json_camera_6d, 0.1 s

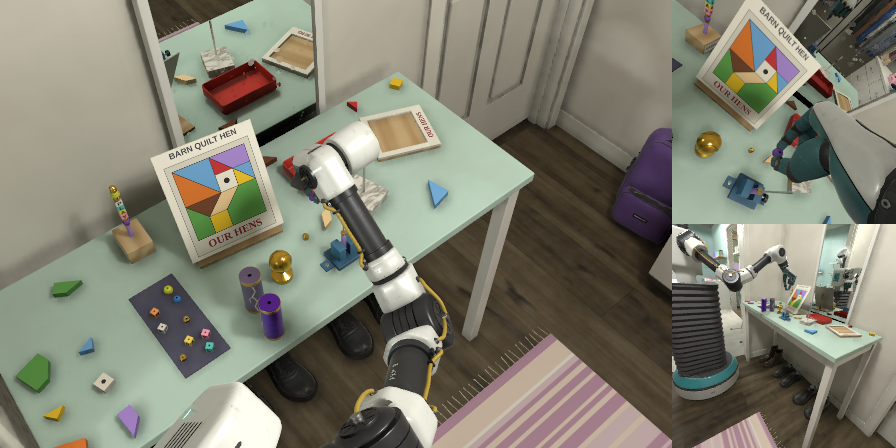R -46 -59 1336, 2 62 78, -63 -60 49, 2, tips 15 34 125, 16 57 125, 7 45 64, -10 41 57, -22 41 52. Base. Camera 2019, -2 -62 -78
{"arm": {"position": [-0.046, -0.059, 1.336], "rotation": [-0.774, 0.506, -0.381, -0.633, -0.599, 0.490], "gripper": 0.002, "thumb": [0.015, 0.034, 0.125], "index": [0.016, 0.057, 0.125], "middle": [0.007, 0.045, 0.064], "ring": [-0.010, 0.041, 0.057], "little": [-0.022, 0.041, 0.052]}, "base": [0.000, 0.000, 0.000]}

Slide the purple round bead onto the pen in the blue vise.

{"arm": {"position": [-0.002, -0.075, 1.330], "rotation": [-0.783, 0.496, -0.375, -0.622, -0.606, 0.496], "gripper": 0.000, "thumb": [0.016, 0.042, 0.122], "index": [0.017, 0.050, 0.123], "middle": [0.007, 0.044, 0.064], "ring": [-0.010, 0.041, 0.057], "little": [-0.021, 0.041, 0.052]}, "base": [0.000, 0.000, 0.000]}
